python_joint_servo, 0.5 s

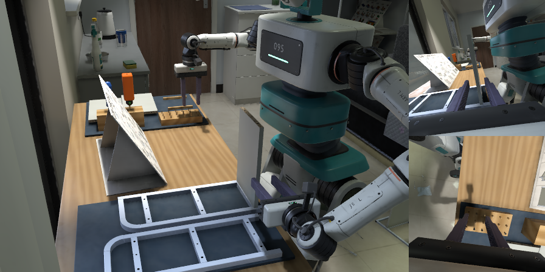R joints 116 124 -116 124 -104 94 -78, 212 -513 102, 0 0 -100, 99 -17 0, 50. L joints 73 73 -120 93 -2 75 42, 302 205 136, -16 -98 -8, -99 16 -2, 45. Torso joints 354. Base. Camera 797 914 675, -37 -82 -43, -91 41 0
right.servo_j([2.020, 2.160, -2.024, 2.163, -1.810, 1.649, -1.353])
right.gripper.move(0.050)
left.servo_j([1.270, 1.272, -2.097, 1.627, -0.029, 1.305, 0.737])
left.gripper.move(0.045)
torso.move(0.354)
base.move(0.000, 0.000, 0.000)

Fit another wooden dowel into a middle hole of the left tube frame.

right.servo_j([2.008, 2.161, -2.101, 2.145, -1.854, 1.570, -1.354])
right.gripper.move(0.018)
left.servo_j([1.269, 1.271, -2.097, 1.625, -0.028, 1.305, 0.736])
